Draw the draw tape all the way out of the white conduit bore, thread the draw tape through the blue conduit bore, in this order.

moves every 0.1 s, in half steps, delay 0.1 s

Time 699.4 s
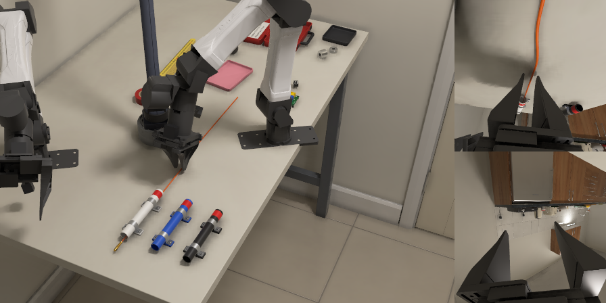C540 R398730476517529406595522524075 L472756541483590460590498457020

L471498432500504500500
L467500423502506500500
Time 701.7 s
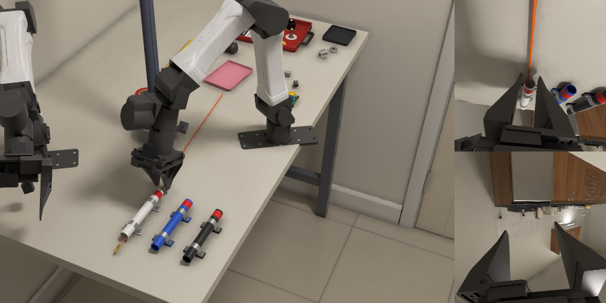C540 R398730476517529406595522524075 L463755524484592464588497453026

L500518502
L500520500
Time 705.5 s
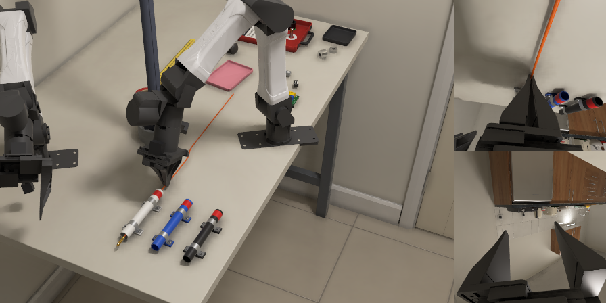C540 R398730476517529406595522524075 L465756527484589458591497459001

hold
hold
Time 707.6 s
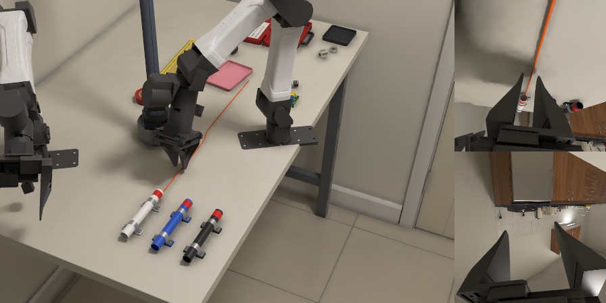C540 R398730476517529406594522524075 L472755539483590460590497456022

L467504421506500497500
L477510445504500497500
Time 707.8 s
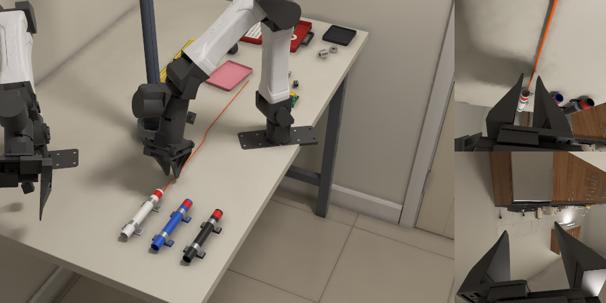C540 R398730476517529406594522524075 L468755531484591463590497456022

L488516472
L498518488
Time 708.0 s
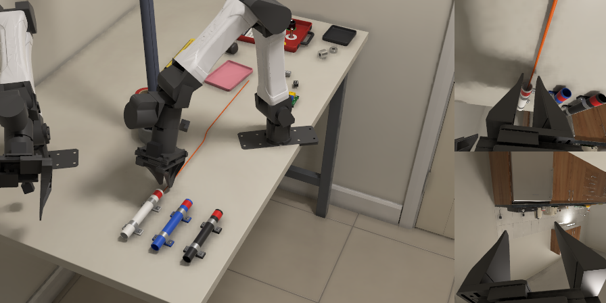C540 R398730476517529406595522524075 L465756525485592464590497456022

L497516493
L497510496
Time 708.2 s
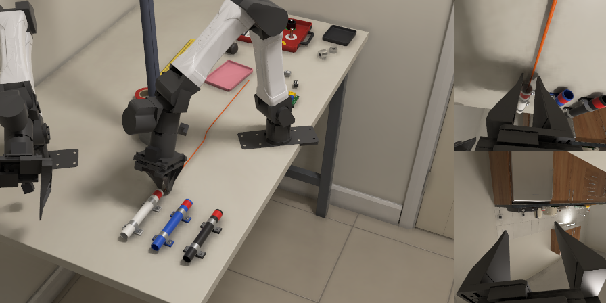C540 R398730476517529406595522524075 L465757524486592464590497456022

hold
hold
L499508496500500500478
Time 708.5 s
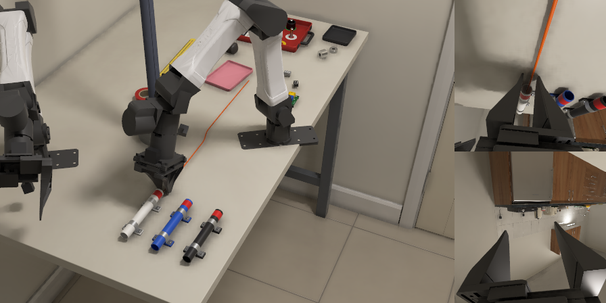C540 R398730476517529406595522524075 L465757524486592464590497456022

hold
hold
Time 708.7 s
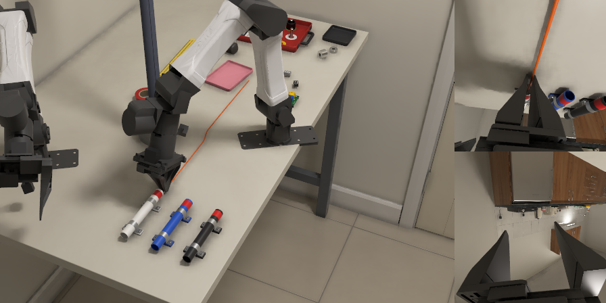C540 R398730476517529406595522524075 L464757524485592464590497456001

hold
hold
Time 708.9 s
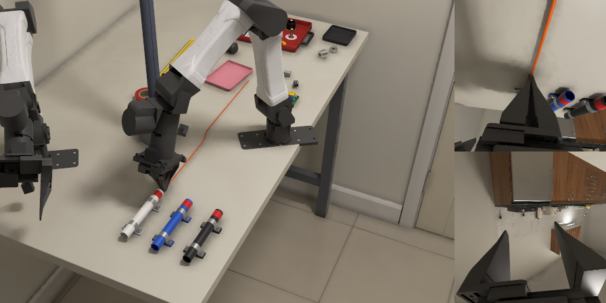C540 R398730476517529406595522524075 L464757524485592464590497456001

hold
L506502511
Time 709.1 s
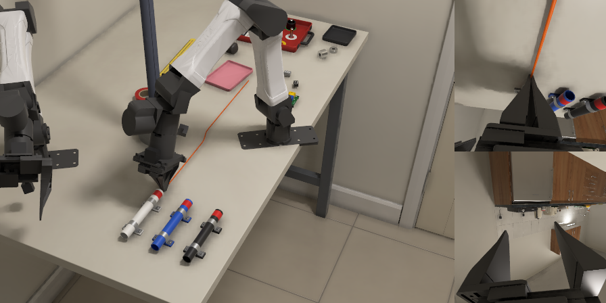C540 R398730476517529406595522524075 L464757524485592464590497456001

L514494530
L532492561502500500500
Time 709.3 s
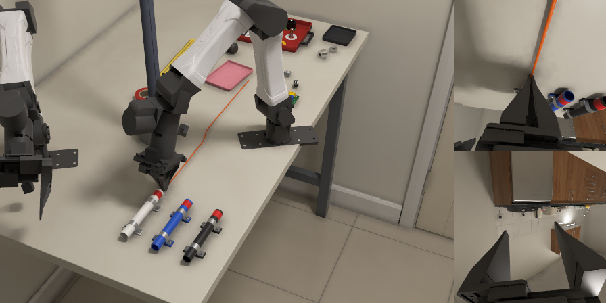C540 R398730476517529406595522524075 L465757525485592464590497456001

L544494589502502500500
L553496606500502500500
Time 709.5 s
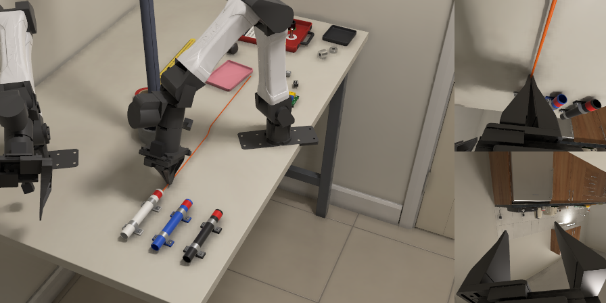C540 R398730476517529406595522524075 L468757532485592465590497456001

L558496599
L574496557500492500500
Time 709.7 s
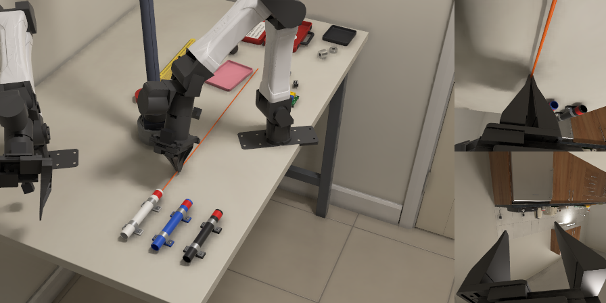C540 R398730476517529406595522524075 L473756542484592464589498455001

L587498506500482498500
L576500483500480498500
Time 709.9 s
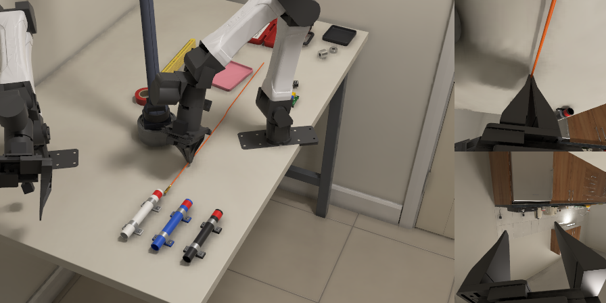C540 R398730476517529406595522524075 L480756546486592464591498458001

L554500482500484500500
L530500488
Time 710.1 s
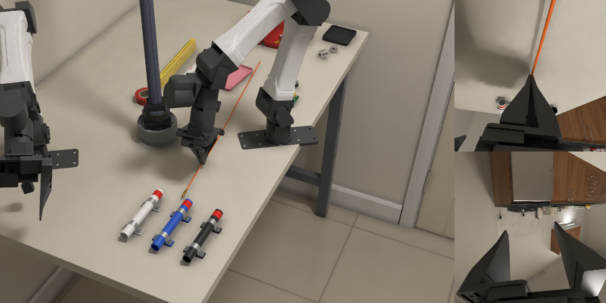C540 R398730476517529406595522524075 L487756544489592463593497464001

hold
hold
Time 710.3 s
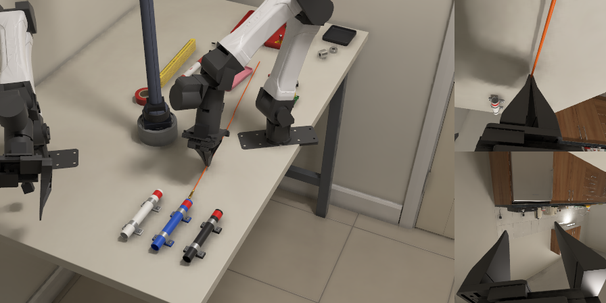C540 R398730476517529406595522524075 L489756543489592463594498466001

hold
hold
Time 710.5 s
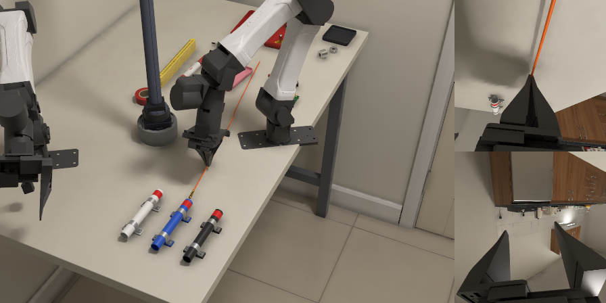C540 R398730476517529406595522524075 L489756543489592463594498466001

L504500489
L504500477498500500500
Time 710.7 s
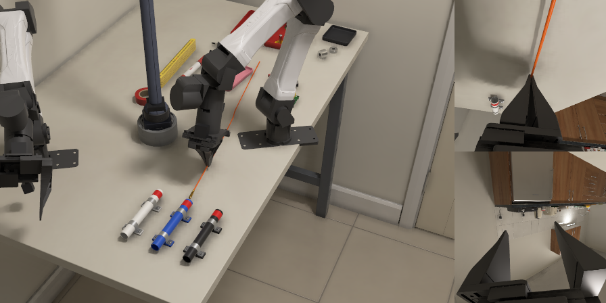C540 R398730476517529406595522524075 L490756543489592463594498466001

L496500466
L486500458
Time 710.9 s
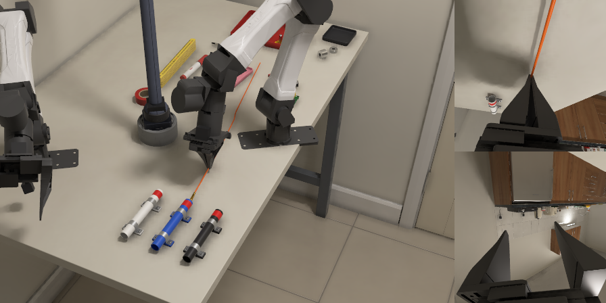C540 R398730476517529406595522524075 L490756540489592462594497466001

L479502441500500500500
L473502424
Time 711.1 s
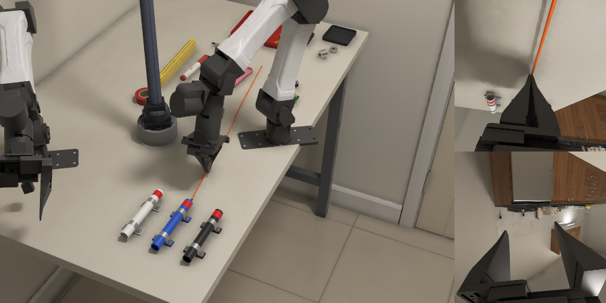C540 R398730476517529406595522524075 L489756536489592462594497466001

L466502409500500500500
L464500407500500500500
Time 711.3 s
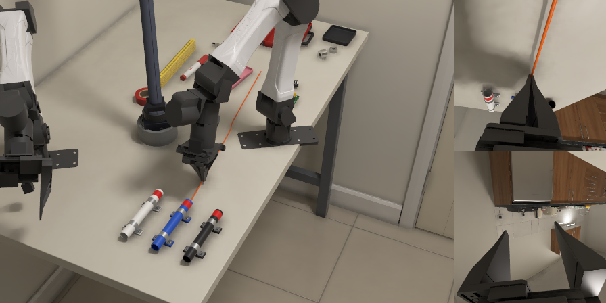C540 R398730476517529406595522524075 L486756529490592463594497467001

L467500423
L478502447
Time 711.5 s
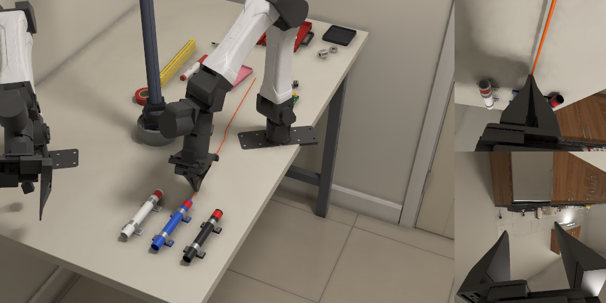C540 R398730476517529406595522524075 L482756520490592463594497467001

L488502472
L495502487500500500525
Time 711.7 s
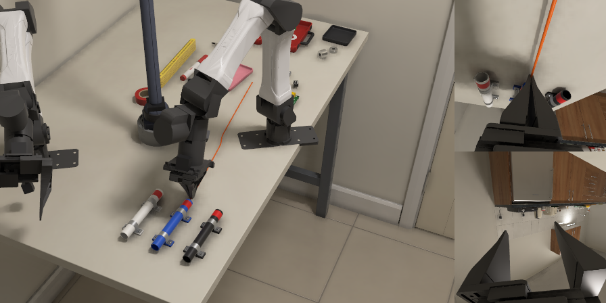C540 R398730476517529406595522524075 L481756516490592463594497466001

L497500494500500500500
hold
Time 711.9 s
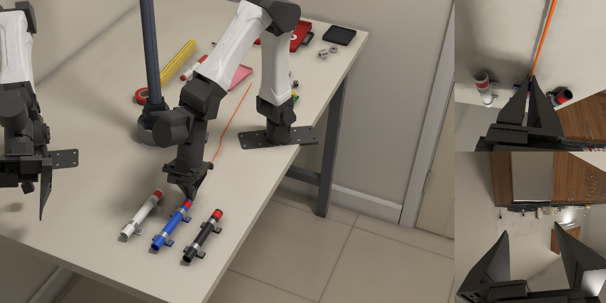C540 R398730476517529406595522524075 L480757515490592463594497466018

hold
hold
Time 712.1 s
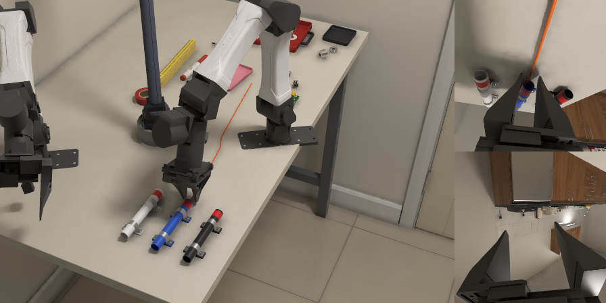C540 R398730476517529406595522524075 L480756515490592463594497466026

hold
L505494513
L512490532
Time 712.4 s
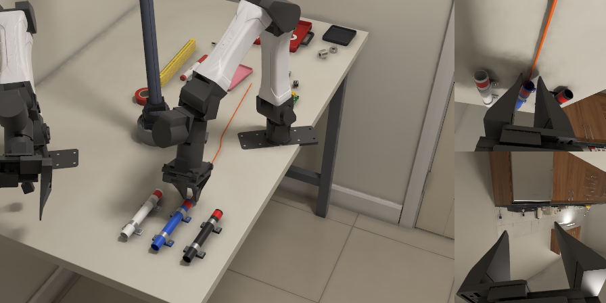C540 R398730476517529406595522524075 L480756515490592463594497466026

L525490565502500500500
L532496594504500499500
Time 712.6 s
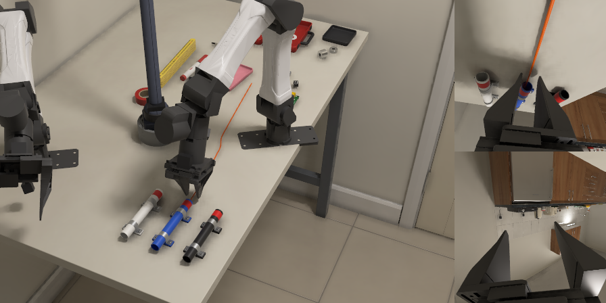C540 R398730476517529406595522524075 L482755519490592463594497467026

L538500613
L540500614506498497500
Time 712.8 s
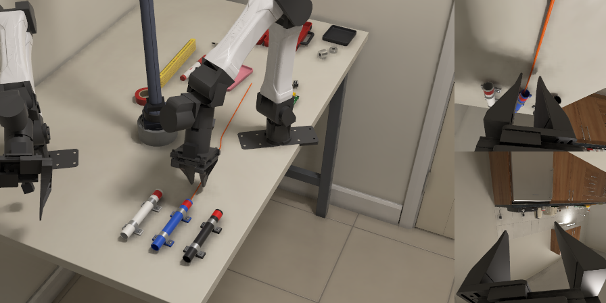C540 R398730476517529406595522524075 L485755529490593464594498466026

L541500610
L539504598504498497500
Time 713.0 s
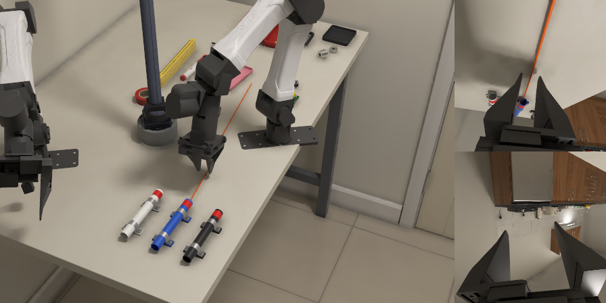C540 R398730476517529406595522524075 L488755540490593466594498466026

L532512569
L520518541
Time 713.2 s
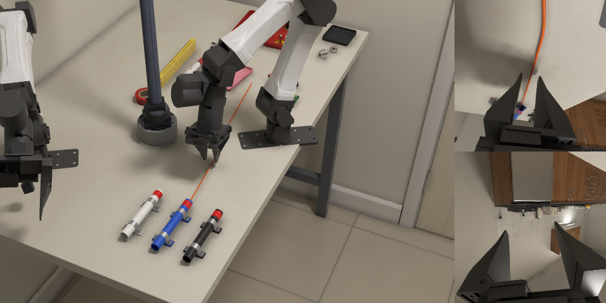C540 R398730476517529406595522524075 L492755549490594467594498467026

L510520519
L505516507502500500500
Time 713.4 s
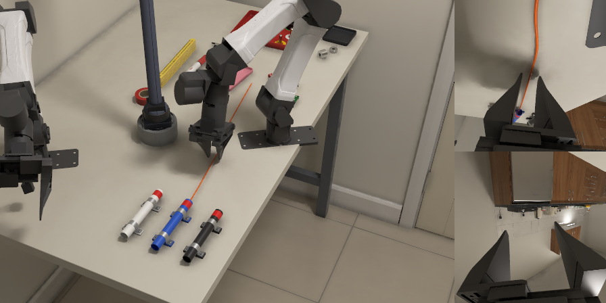C540 R398730476517529406594522524075 L493757552491594467594497467026

L502510502
hold
hold
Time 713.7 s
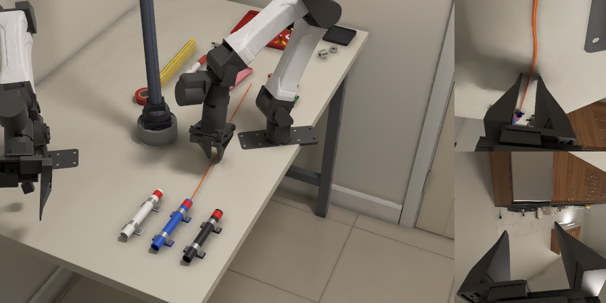C540 R398730476517529406595522524075 L493758552491594467594497467026

L502508502500498500474
hold
hold
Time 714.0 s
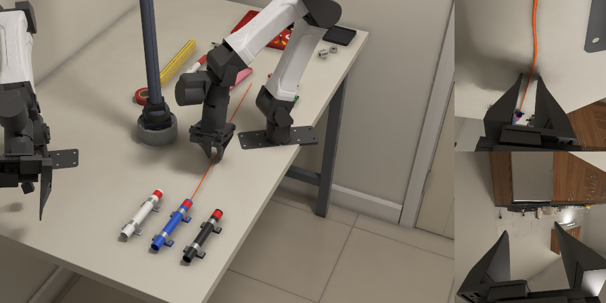C540 R398730476517529406595522524075 L493758552491594467594498467021

hold
hold
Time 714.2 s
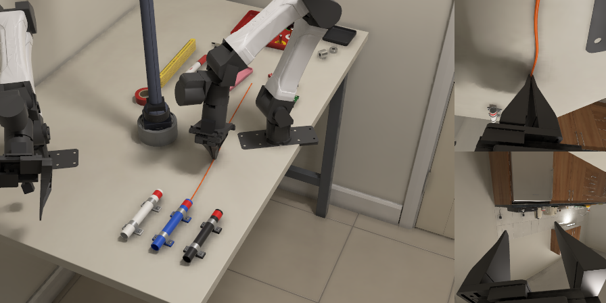C540 R398730476517529406595522524075 L493758552491594467594498467001

hold
L499498492
L492490477502502498500
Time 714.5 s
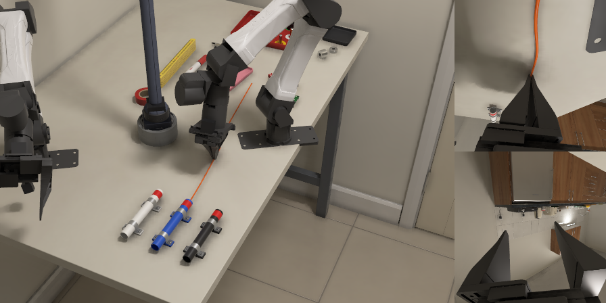C540 R398730476517529406595522524075 L493758552491594467594498467001

L479490445
L469494412500504500500
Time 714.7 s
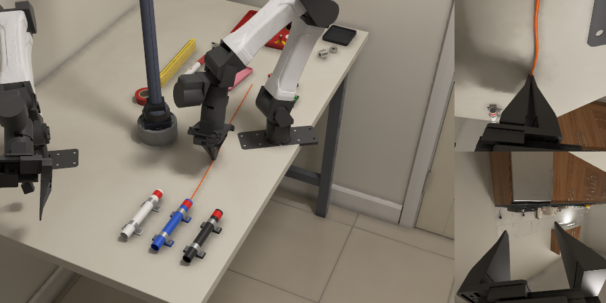C540 R398730476517529406595522524075 L492757550492594468594497466001

L463498393500504502500
L462498385500506502500
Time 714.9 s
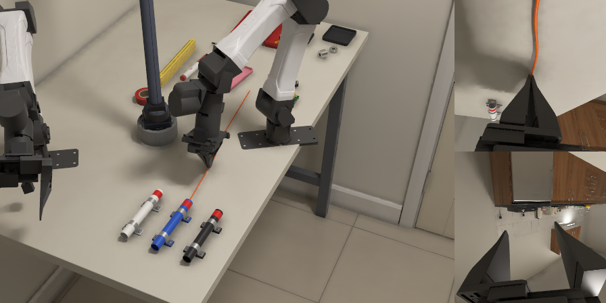C540 R398730476517529406595522524075 L489757540492594468594497465001

L464500387500506500500
L470502394
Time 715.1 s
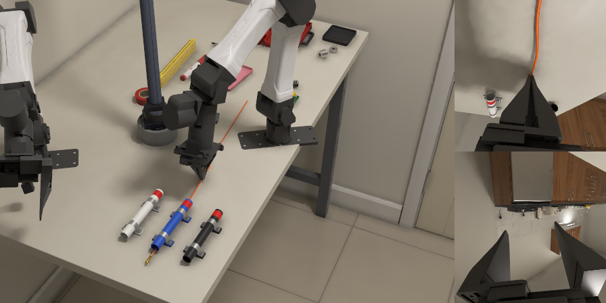C540 R398730476517529406595522524075 L485756529490595469593498464001

L478502419500504500500
L486502446
